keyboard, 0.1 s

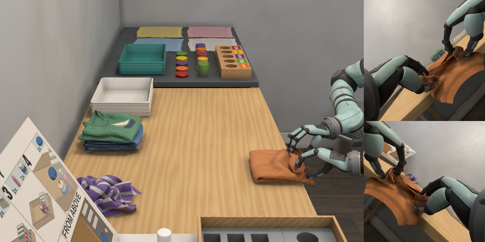R 325 631 1239, -62 73 -29, -72 -67 -16, 24, tips 13 21 104, 18 57 105, 3 57 105. L 325 631 1133, -61 74 28, 72 67 -17, 24, tips 13 -21 104, 18 -57 105, 4 -57 105. Base. Camera 662, 0 40 92, 100 0 0

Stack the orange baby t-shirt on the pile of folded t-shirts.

R> d4 z2 L> d3 s1 z3
